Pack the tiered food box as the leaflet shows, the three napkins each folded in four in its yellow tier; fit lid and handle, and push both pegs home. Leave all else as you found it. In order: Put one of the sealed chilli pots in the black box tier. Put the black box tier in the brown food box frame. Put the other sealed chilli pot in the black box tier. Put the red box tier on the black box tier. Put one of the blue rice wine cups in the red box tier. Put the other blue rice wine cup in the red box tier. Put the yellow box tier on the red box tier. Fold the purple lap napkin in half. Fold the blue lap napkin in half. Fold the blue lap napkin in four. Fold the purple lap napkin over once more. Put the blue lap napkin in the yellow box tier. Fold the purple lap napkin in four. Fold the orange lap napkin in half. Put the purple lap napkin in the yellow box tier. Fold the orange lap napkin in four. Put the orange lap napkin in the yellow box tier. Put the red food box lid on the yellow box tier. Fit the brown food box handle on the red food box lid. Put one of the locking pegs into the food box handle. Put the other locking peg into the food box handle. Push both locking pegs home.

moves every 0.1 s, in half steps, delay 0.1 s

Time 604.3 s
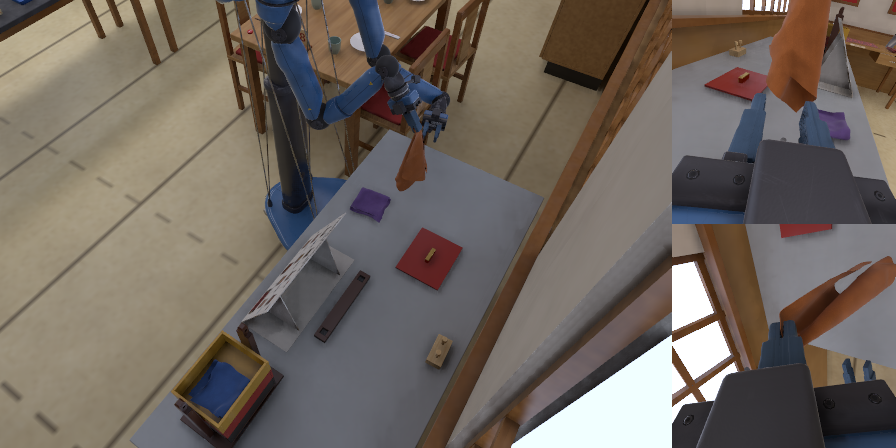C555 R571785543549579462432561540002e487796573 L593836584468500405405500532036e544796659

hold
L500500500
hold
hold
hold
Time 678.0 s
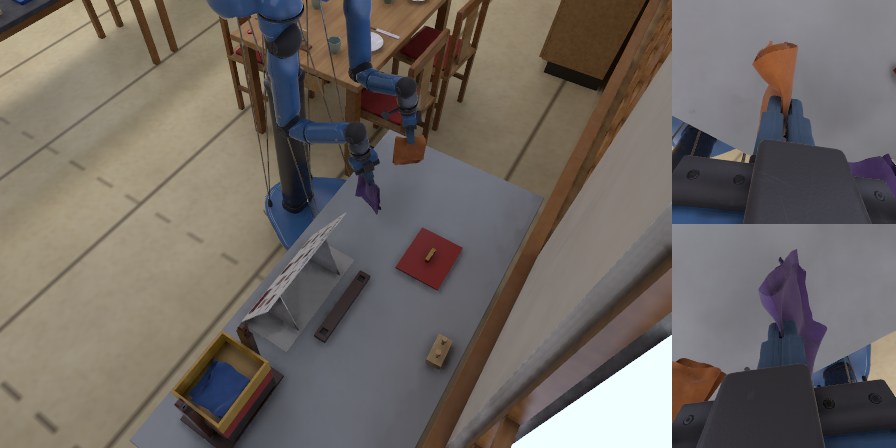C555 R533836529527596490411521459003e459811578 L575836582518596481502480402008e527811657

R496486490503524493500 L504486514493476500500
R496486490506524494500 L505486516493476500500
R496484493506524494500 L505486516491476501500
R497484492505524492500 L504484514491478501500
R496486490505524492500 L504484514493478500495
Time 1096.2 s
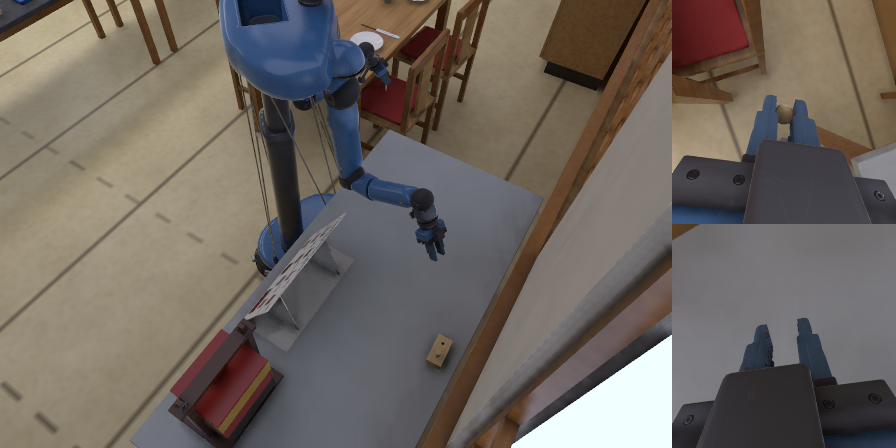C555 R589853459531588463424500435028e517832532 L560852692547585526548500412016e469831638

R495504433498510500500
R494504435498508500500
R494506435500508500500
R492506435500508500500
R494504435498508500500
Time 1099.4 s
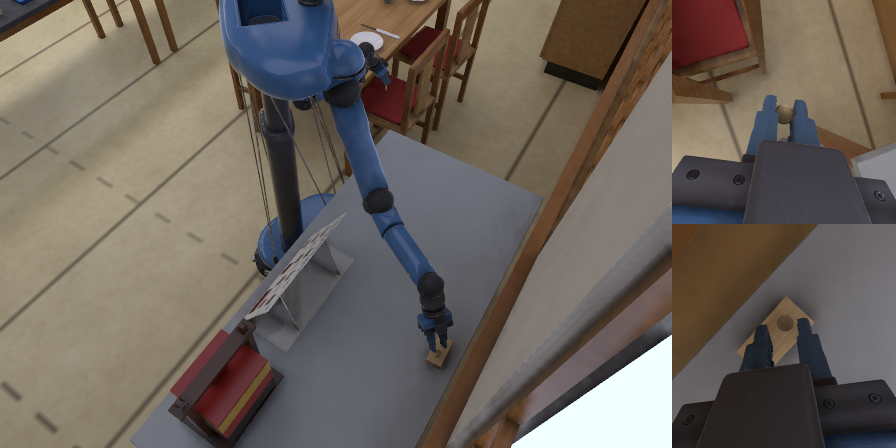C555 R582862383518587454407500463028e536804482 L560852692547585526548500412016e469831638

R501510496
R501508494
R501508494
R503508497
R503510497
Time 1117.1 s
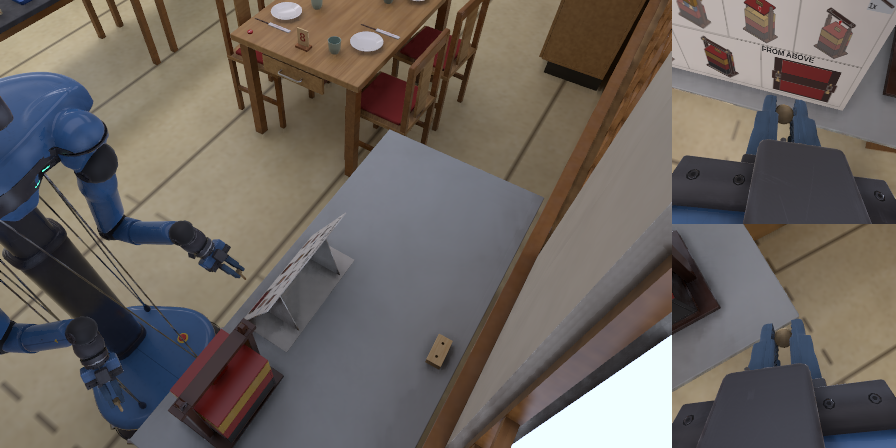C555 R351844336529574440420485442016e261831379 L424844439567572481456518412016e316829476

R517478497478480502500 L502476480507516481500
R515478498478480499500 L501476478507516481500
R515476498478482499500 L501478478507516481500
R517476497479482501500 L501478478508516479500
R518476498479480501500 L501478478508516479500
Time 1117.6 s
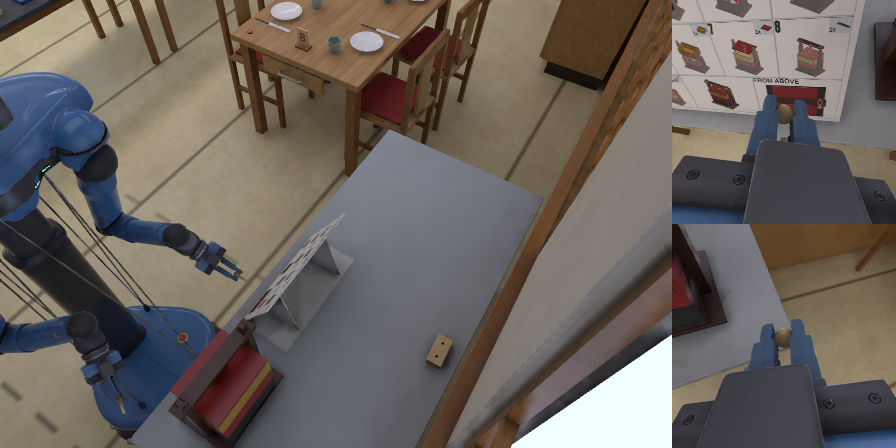C555 R356838335540561432431471434016e258830378 L425837433576560475448533421016e313828480

R516476499478480502500 L501478478507516481500
R516478499478482502500 L501476478507516481500
R518478498479482501500 L501476478507516481500
R518476498479480501500 L500476477507516481500
R516476499478480499500 L500476477507518481500
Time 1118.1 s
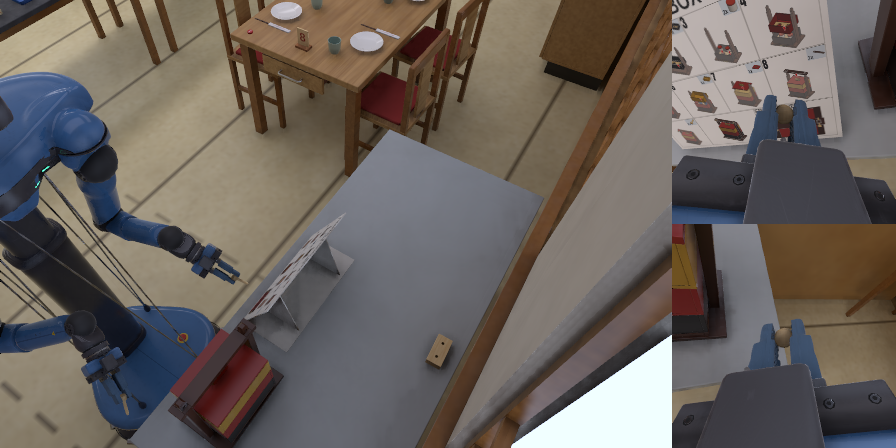C555 R361830335553547429446454429016e255829377 L425830426581547466444550434016e311827484

R516476499478480499500 L501478478507518481500
R516476499478482502500 L499478479507516481500
R517476501478482502500 L498478478507516481500
R517478501479480501500 L500478477507516481500
R517478501479480501500 L500478477507516481500
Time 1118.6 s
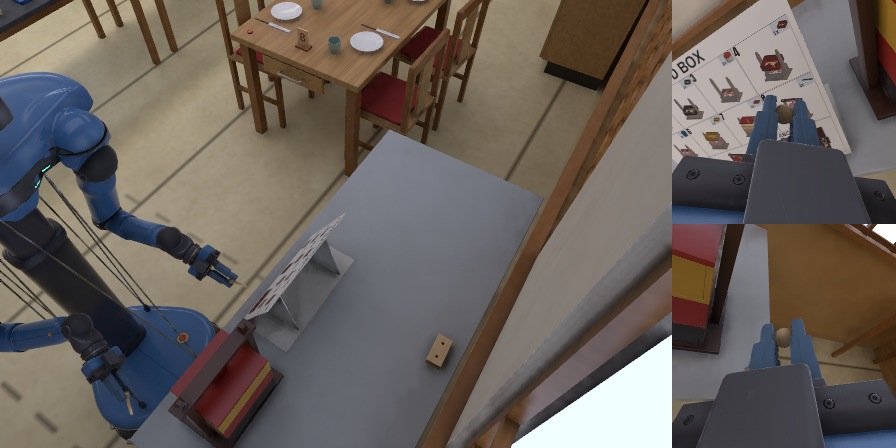C555 R366825335564534431459440432016e252828378 L425825420583536456444563446016e310827485

R515478502478482499500 L497478476507516481500
R515480502478482499500 L497480476507516481500
R517482501479480501500 L497482476507516481500
R517482501479480501500 L497482476507516481500
R517482504479480501500 L497482476507516481500
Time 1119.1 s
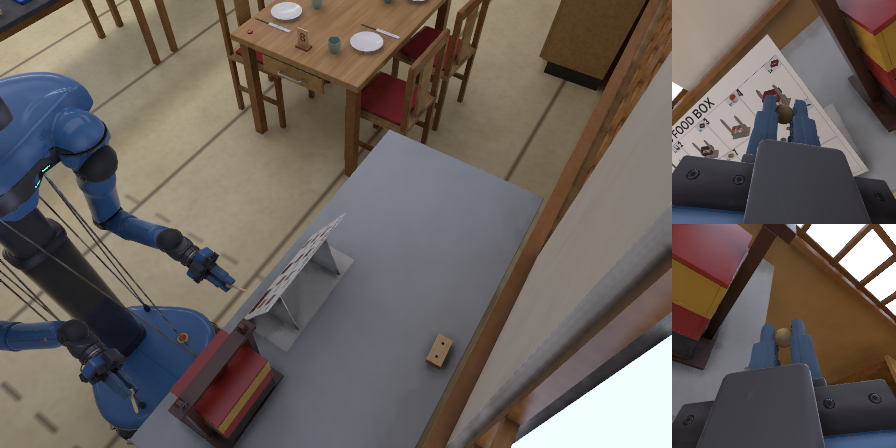C555 R370819335576522439472426439016e250827380 L424819414581524446450576459016e311827485

R517484504478480502500 L497484476507516481500
R517486504478482502500 L496484474507516481500
R517486504479482501500 L496484474507516481500
R517486504479480501500 L496486474509518480500
R517486504479480501500 L496486474509518480500
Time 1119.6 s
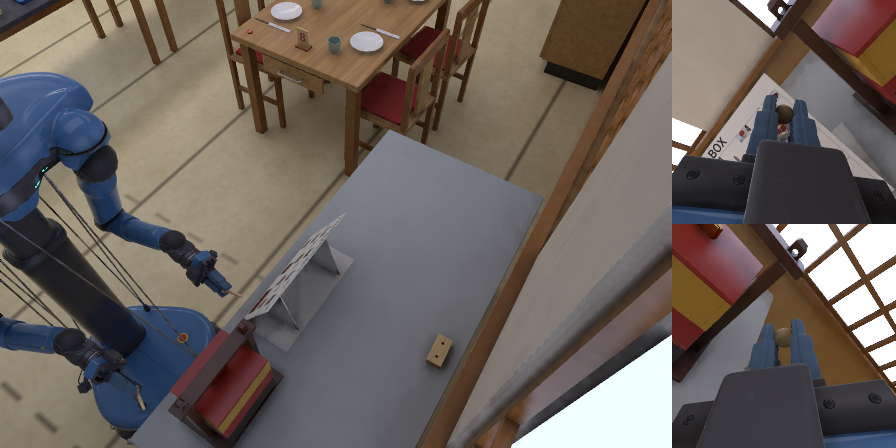C555 R375815336586512450483414451016e250827385 L423815407575515435459587472016e312827483

R518486506479480501500 L496486474507516481500
R518486506478480502500 L493488474507516481500
R515488505478482502500 L493488474507516481500
R515490505479482501500 L494488475507516481500
R516490507479480501500 L494488475507516481500
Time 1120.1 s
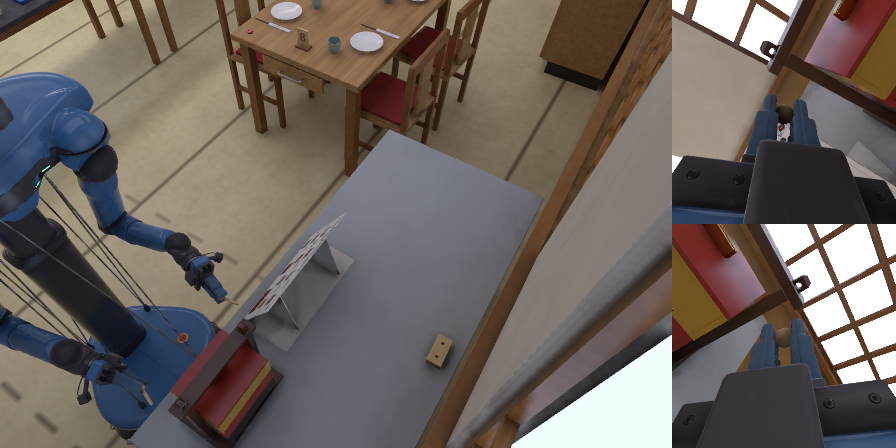C555 R380812337593505465493406467016e253828388 L422812400566506425473595484016e315829481

R516488507477480500500 L493488474507516481500
R516488507477480500500 L493488474510518482500
R516488507478480502500 L493488474510518482500
R516488507479480501500 L494488475507516481500
R513490506481482500500 L495490477506514482500
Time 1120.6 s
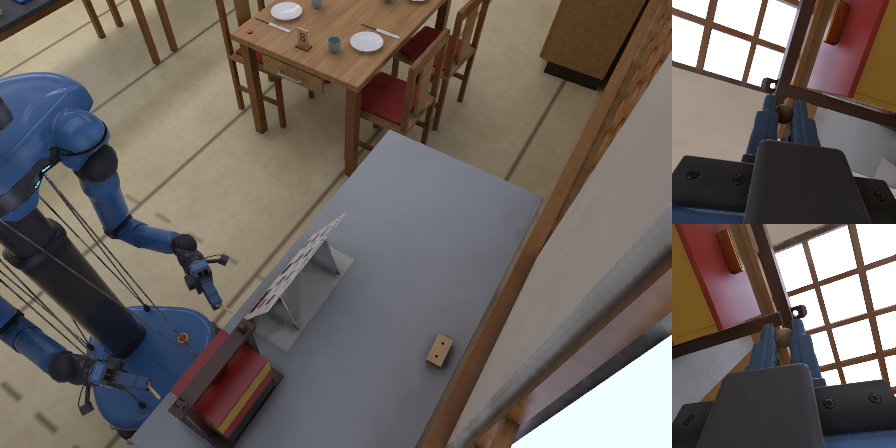C555 R385808339599500484498401488016e262830389 L420808392553501415490599495016e321831477

R512490504482484502500 L495492480505514485500
R510492505485488502500 L495492484504512488500
R507494503488490500500 L495494489504508491500
R504498502
L499500498502500499500
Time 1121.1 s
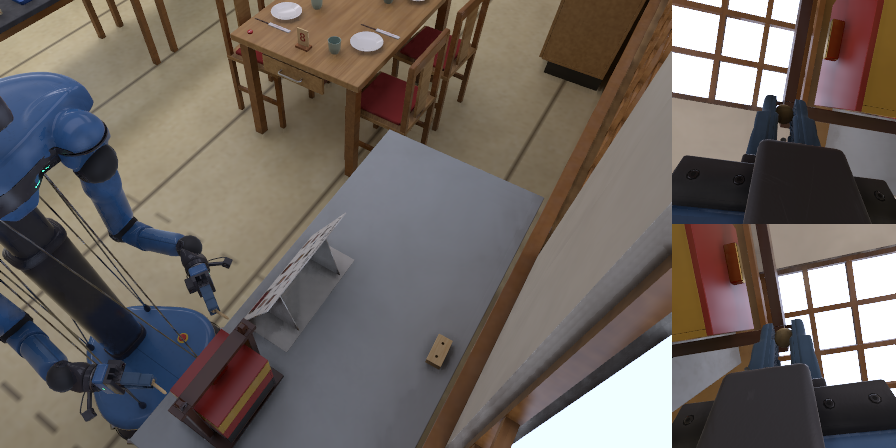C555 R387807340600500495500400500016e266831387 L418806388545499411500600499016e324831475

hold
hold
hold
L502500499
L505500497
L507500496
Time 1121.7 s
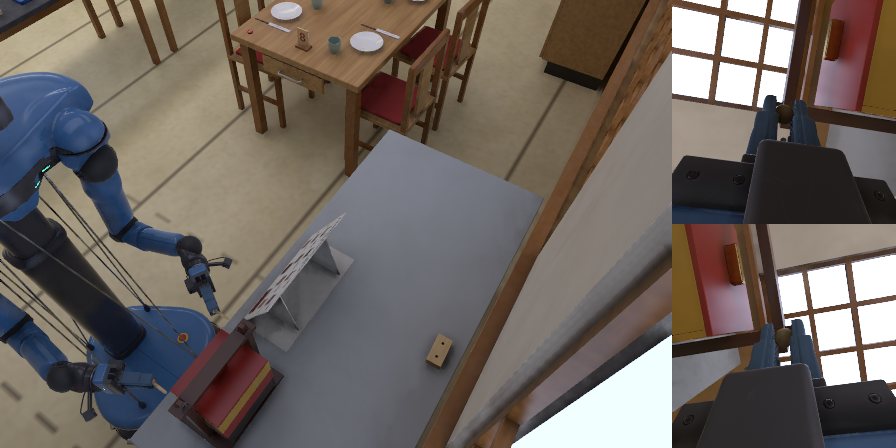C555 R387807340600500495500400500016e267831387 L419807387545500411500600500016e325832475

L508500495
L508498495
L510498496
L510500496
L510500494
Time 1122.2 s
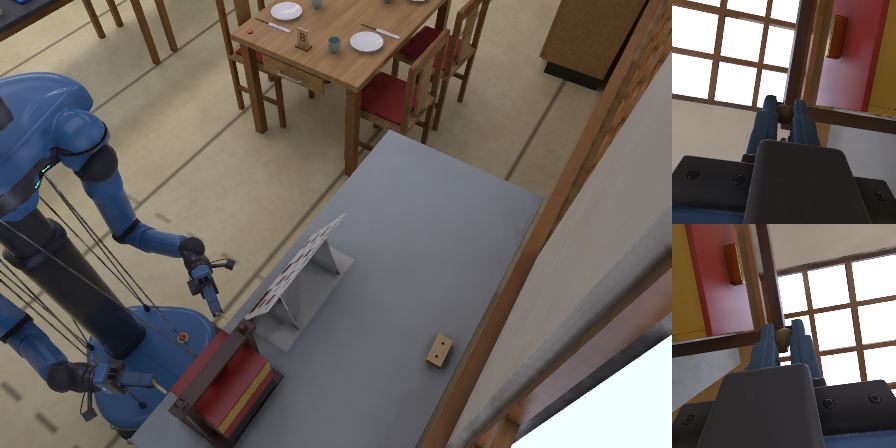C555 R387807340600500495500400500016e267831387 L421806386545500411500600500016e328832474

L510500494
L508500495
L508500495
L508500495
L508500495
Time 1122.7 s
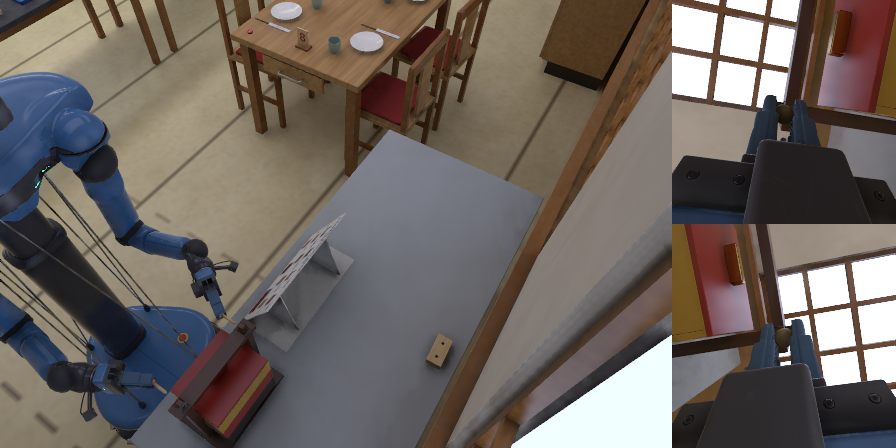C555 R387807340600500495500400500016e267831387 L424807385545500411500600500016e330832473

L508500495
L507498496
L505498497
L503500498
L503500498
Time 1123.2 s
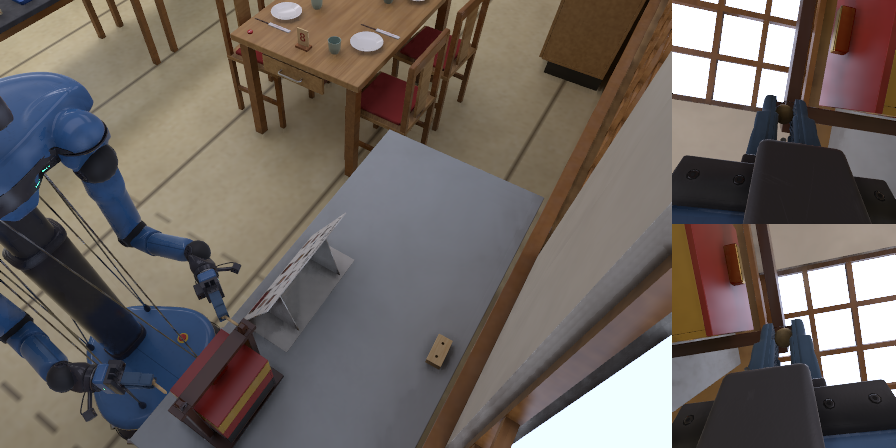C555 R387807340600500495500400500016e267831387 L426807383545500411500600500016e332833471

L503500498
L505500497
L505500497
L505500497
L505498497
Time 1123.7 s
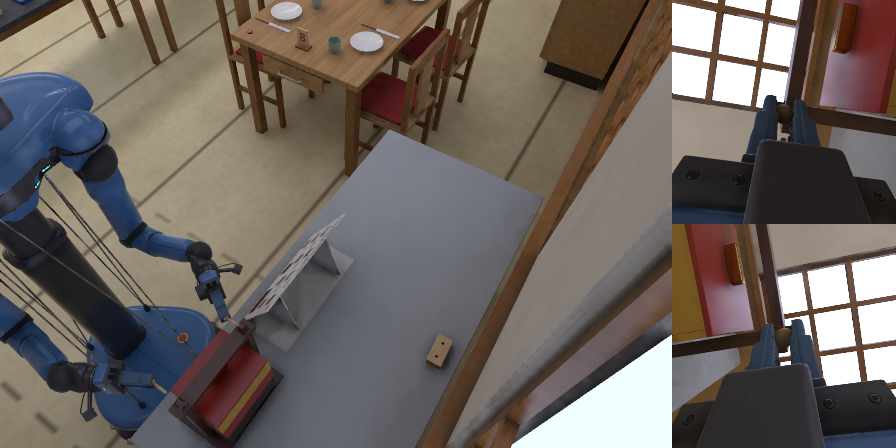C555 R387807340600500495500400500016e267831387 L427807382545500411500600500016e333833471

L503498498
L503500498
L503500498
L505498497
L505500497
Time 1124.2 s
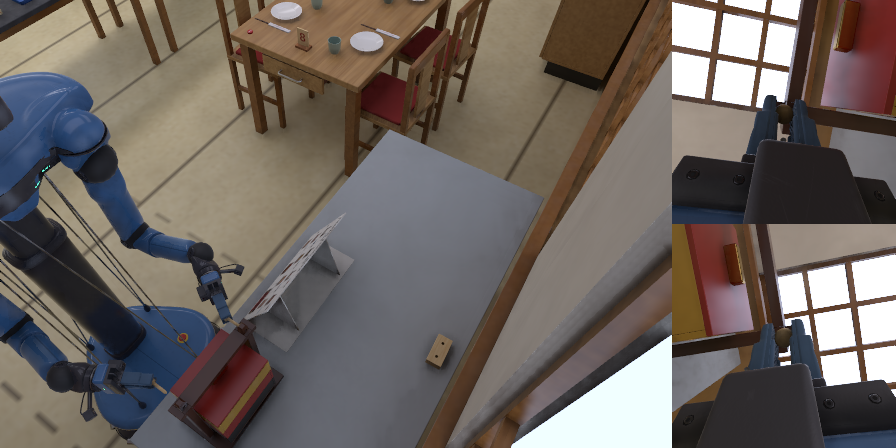C555 R387807340600500495500400500016e267831387 L428807382546500411500600500016e335833470

L503500498
L503498498
L505500497
L505500497
L505500497
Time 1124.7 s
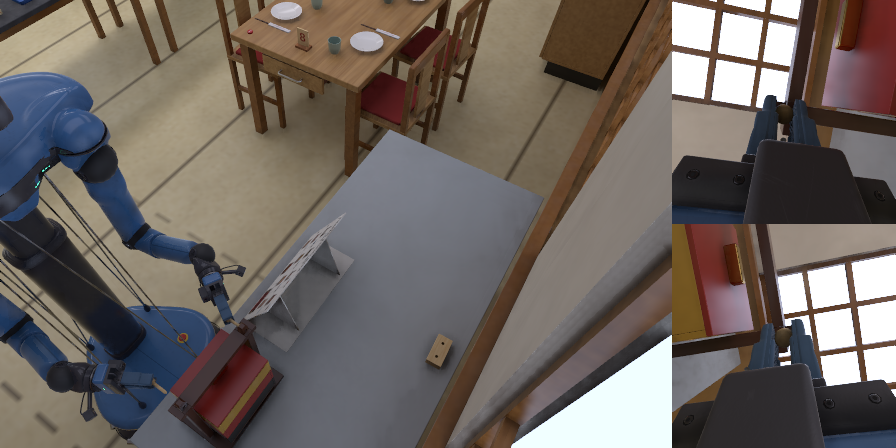C555 R387807340600500495500400500016e267831387 L430807381545500411500600500016e336833469

L505500497
L502498496
L502498496
L503500498
L505500497
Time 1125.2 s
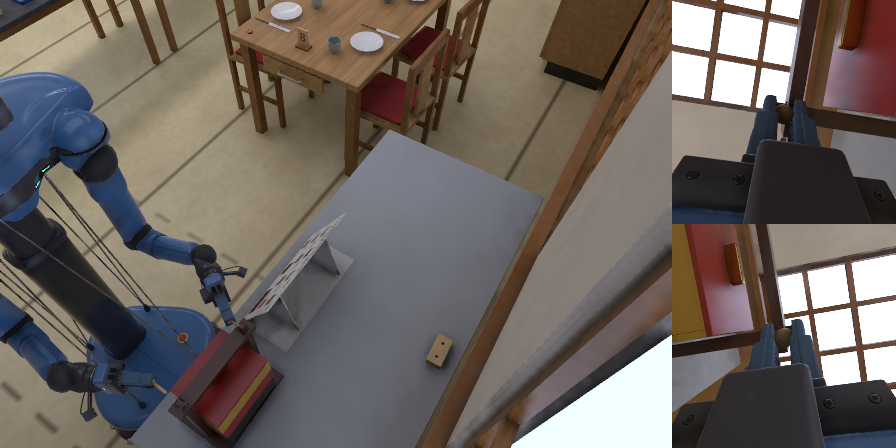C555 R387807340600500495500400500016e267831387 L431807380545500411500600500016e338833468

L505500497
L503500498
L503498498
L503498498
hold
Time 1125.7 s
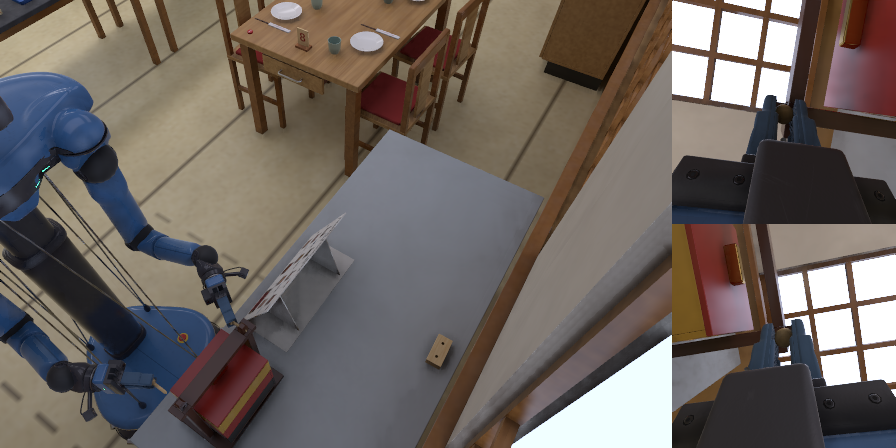C555 R387807340600500495500400500016e267831387 L432807379545500411500600500016e339833468

L502500499
hold
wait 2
R502500499
R503500498
R505500497
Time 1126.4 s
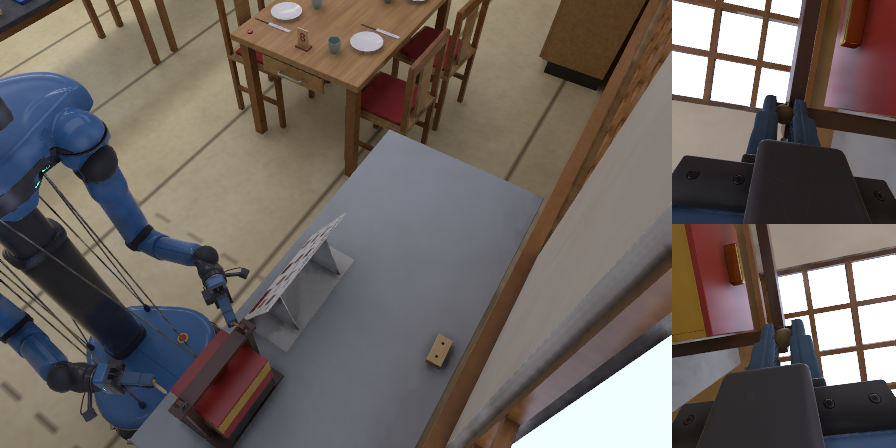C555 R387807340600500495500400500016e267831387 L432807379545500411500600500016e339833468

R508500495
R508500495
R508500495
R508500495
R510500494
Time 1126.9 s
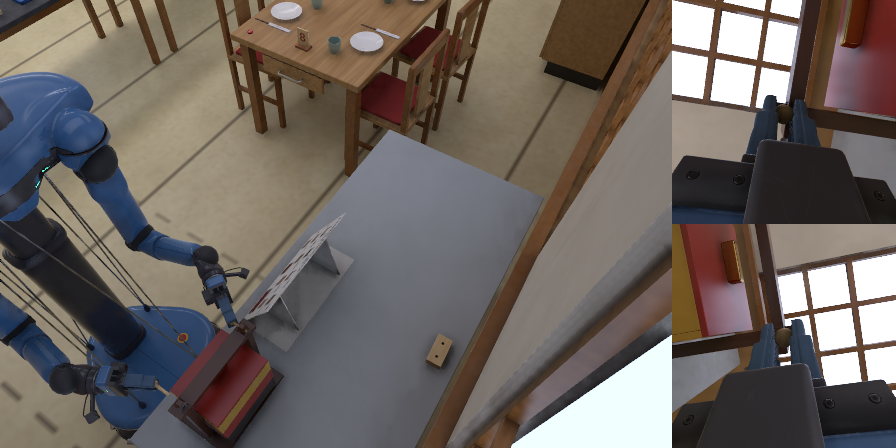C555 R389807338600500495500400500016e269832385 L432807379546500411500600500016e339833468

R509500492
R507500493
R508500495
R508500495
R508500495
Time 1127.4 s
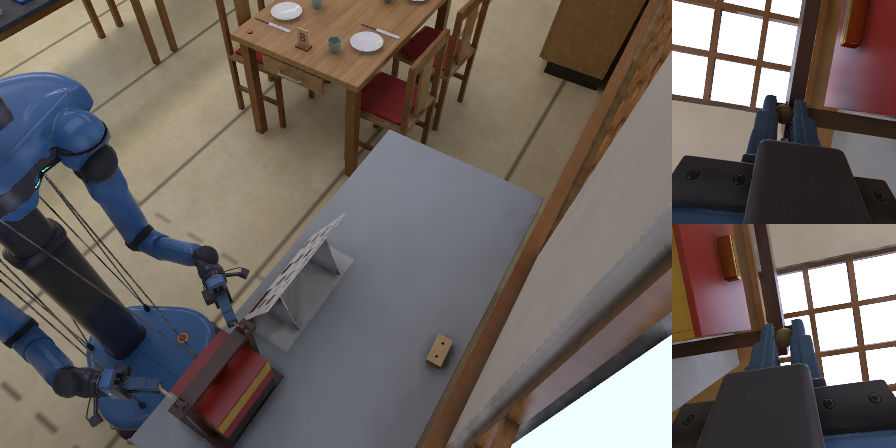C555 R392807336600500495500400500016e272832384 L432807379546500411500600500016e339833468

R508500495
R507500496
R505500497
R503498498
R503498498
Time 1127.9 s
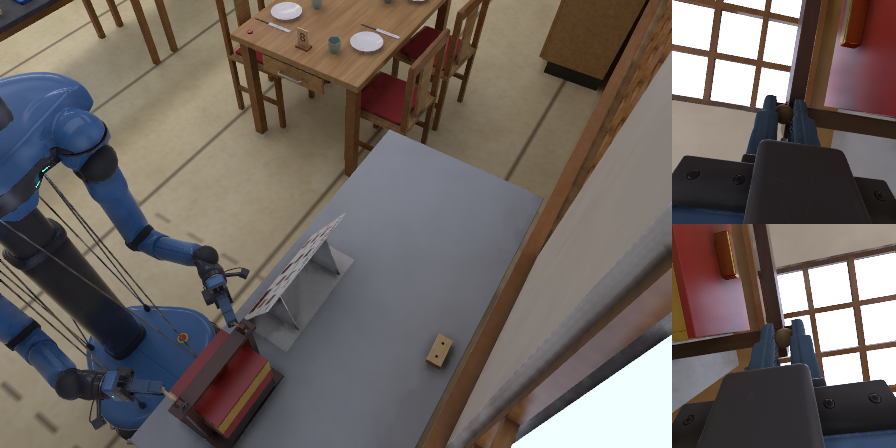C555 R394807335600500495500400500016e274833382 L432807379546500411500600500016e339833468

R503500498
R505500497
R505498497
R503500498
R503500498
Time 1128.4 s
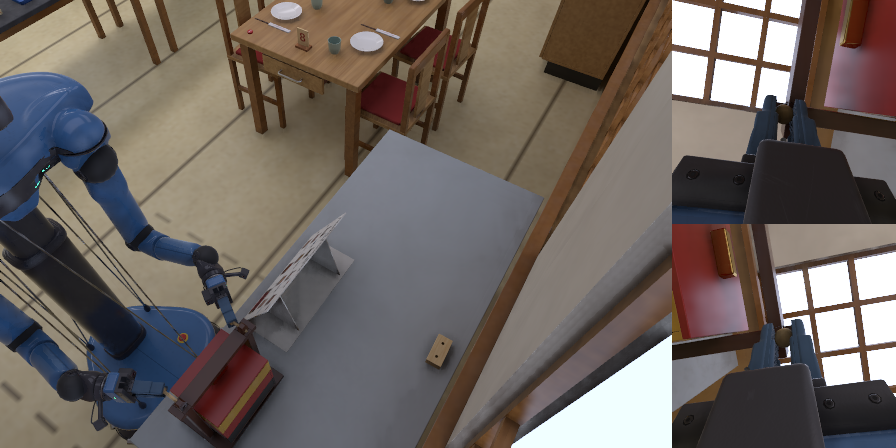C555 R395807334600500495500400500016e275833381 L432807379546500411500600500016e339833468

R505498497
R505500497
R503500498
R503500498
R505500497
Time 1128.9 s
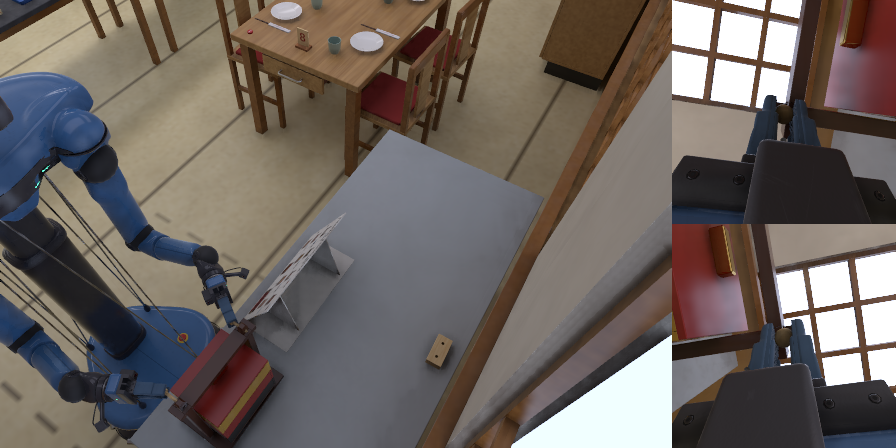C555 R396807334600500495500400500016e276833380 L432807379546500411500600500016e339833468

R505498497
R503498498
R503500498
R505500497
R505500497
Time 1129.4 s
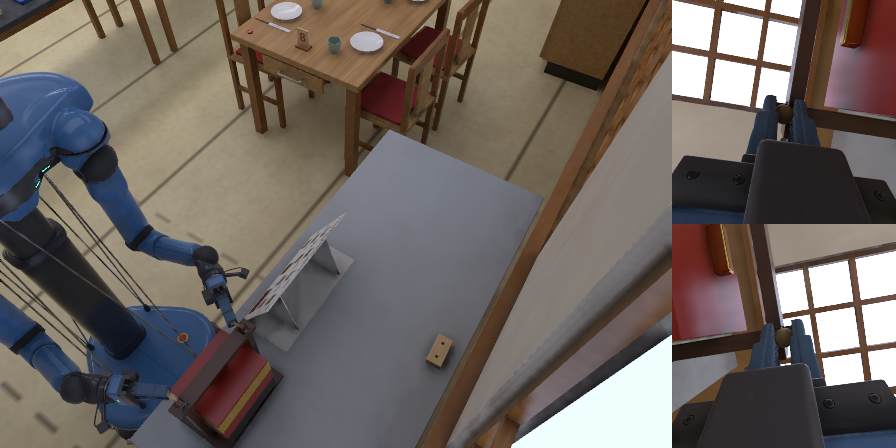C555 R398807333600500495500400500016e278833379 L432807379546500411500600500016e339833468

R502500496
R502498496
R505498497
R505500497
R505500497
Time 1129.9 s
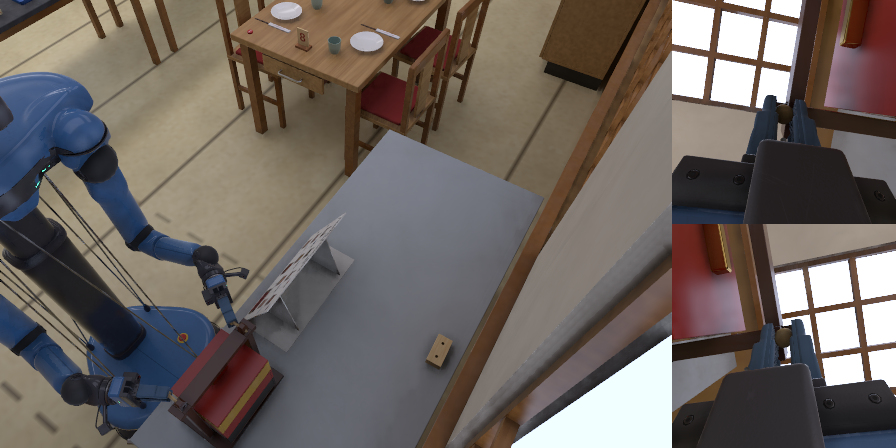C555 R399807332600500495500400500016e279833378 L432807379546500411500600500016e339833468

R503500498
R503500498
R503498498
R503498498
hold
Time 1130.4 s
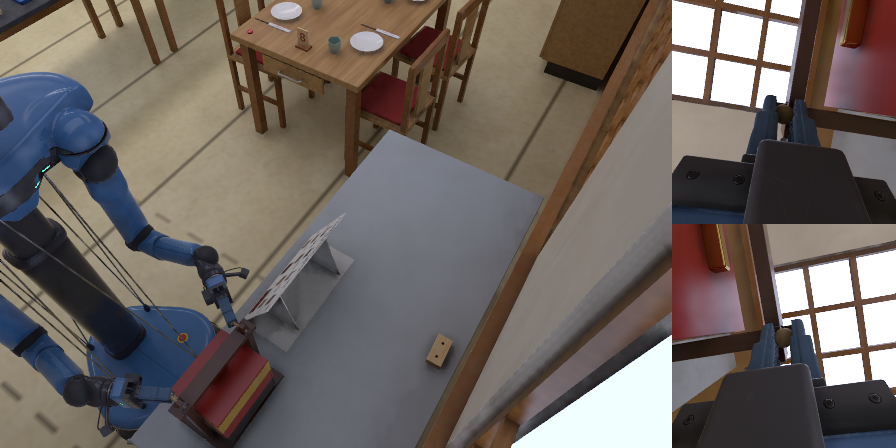C555 R400807331600500495500400500016e280833378 L432807379545500411500600500016e339833468

R502500499
hold
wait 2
R500500500500500500510 L500500500500500500510
R500500500500500500507 L500500500500500500507
hold
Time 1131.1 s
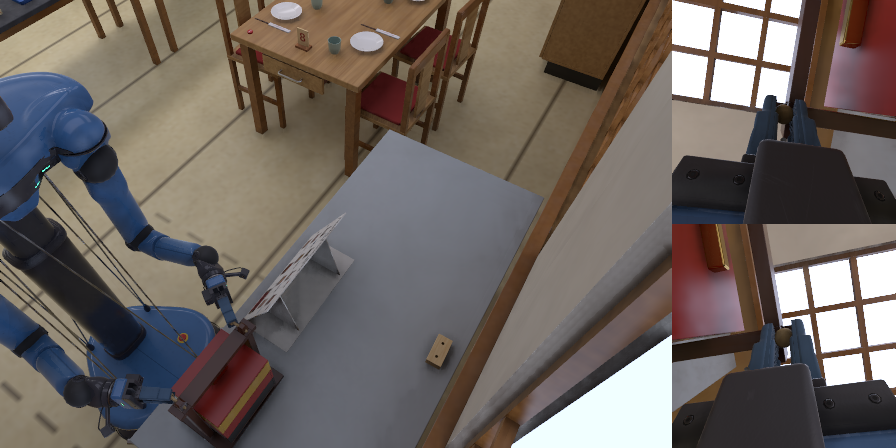C555 R401807331600500495500400500016e280833377 L432807379545500411500600500016e339833468

hold
hold
hold
R497498502 L497498502
R493498504 L493498504
R492500505 L492500505
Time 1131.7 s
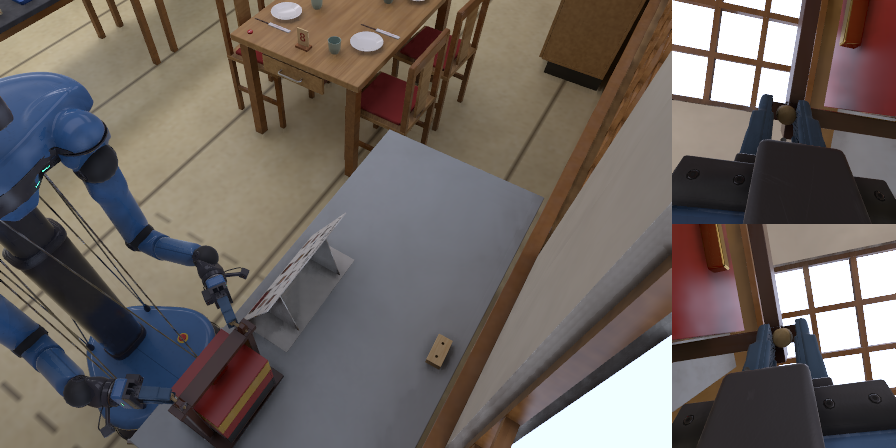C555 R400807331600500495500400500023e280833378 L432807379545500411500600500023e339833468

R492500505 L492500505
R493500504 L493500504
hold
hold
R502498499500500500477 L500498500500500500477
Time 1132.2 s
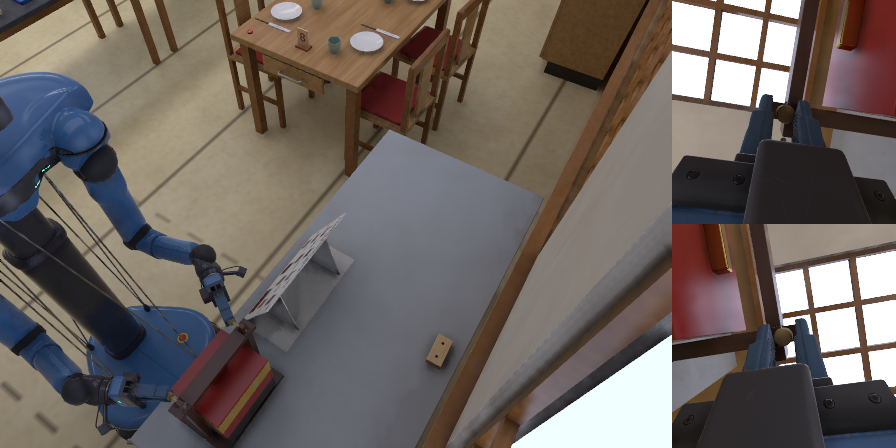C555 R399807332600500495500400500023e278833379 L430807380546500411500600500023e337833469

hold
L500500500
R498500501
hold
hold
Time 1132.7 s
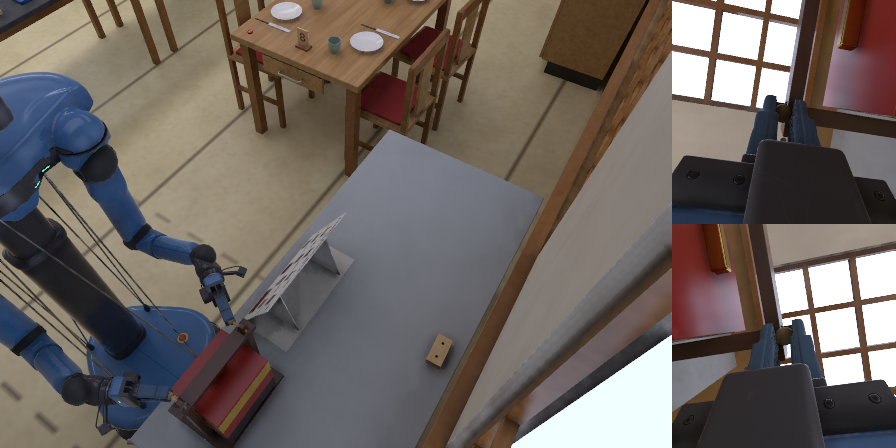C555 R399807332600500495500400500017e278833379 L430807380546500411500600500016e337833469

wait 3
L502500499
hold
L503500498
hold
L502500499
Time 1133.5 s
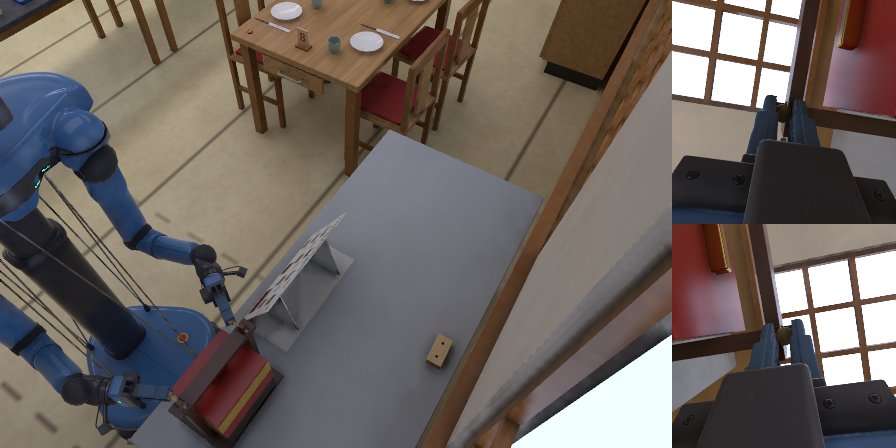C555 R399807332600499495499400500016e278833379 L431807380546500411500600500016e338833468

L502500499
L503500498
hold
L503500498
hold
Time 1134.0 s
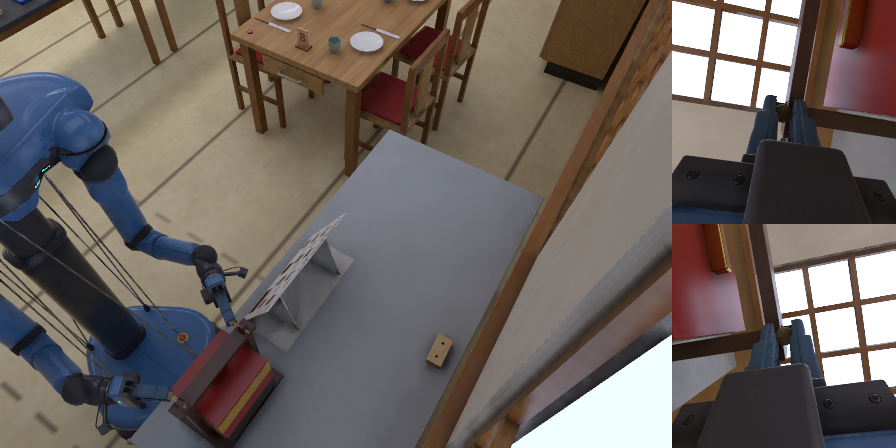C555 R399807332600499495499400500016e278833379 L431807379546500411500600500016e338833468

hold
L503500501
L504500500
L503500498
hold
L502500499
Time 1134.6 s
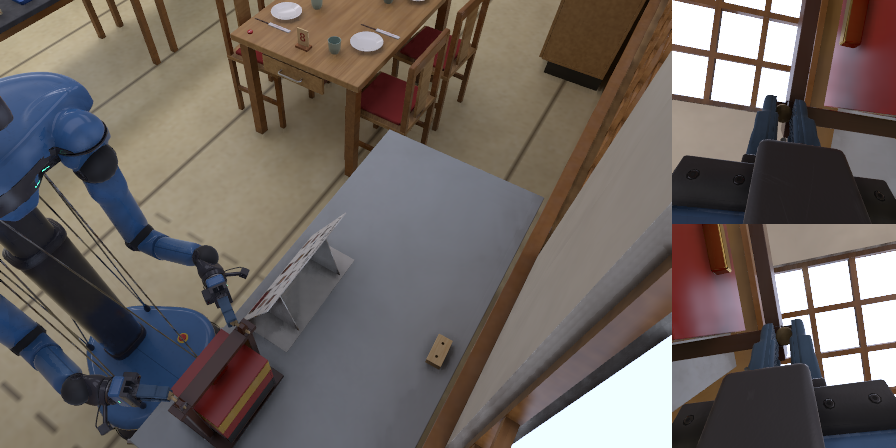C555 R399807332600499495499400500016e278833379 L432807379546500411500600500016e339833468

L503500498
hold
L502500499
L502500499
L503500498
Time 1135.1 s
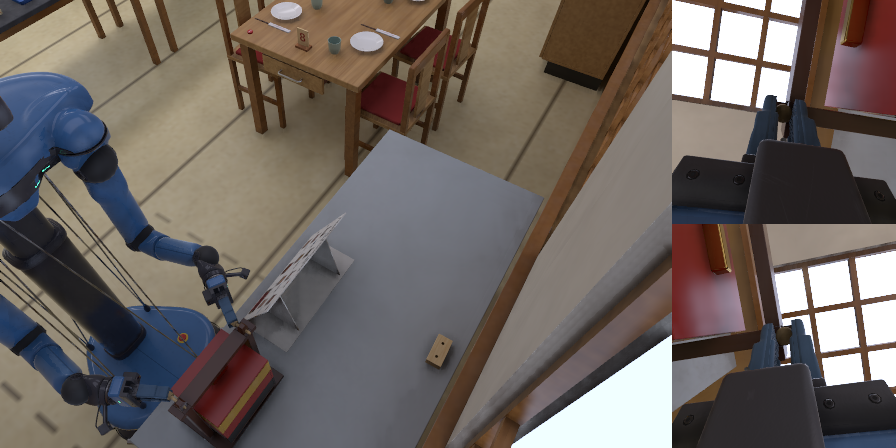C555 R399807332600499495499400500016e278833379 L433807379546500411500600500016e340833467

hold
L502500499
L502500499
L503500498
hold
hold
